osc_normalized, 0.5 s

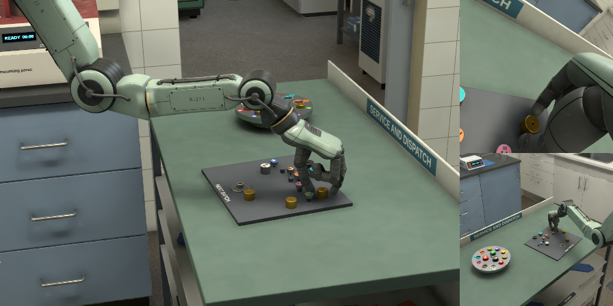R 677 -278 913, 5 -2 -100, 89 -45 5, 17, tips 20 31 148, 21 81 150, 8 52 90, -13 48 79. Base. Camera 75 -1654 1640, 25 88 -39, 96 -29 -3

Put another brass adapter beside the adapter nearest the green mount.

[-0.001, 0.001, -0.002, 0.000, 0.000, 0.000, 0.85, -0.002, 0.035, 0.000, 0.005, -0.043, 0.001, 0.000, 0.000, 0.000, 0.000, 0.000, 0.000, 0.000, 0.000, 0.000]
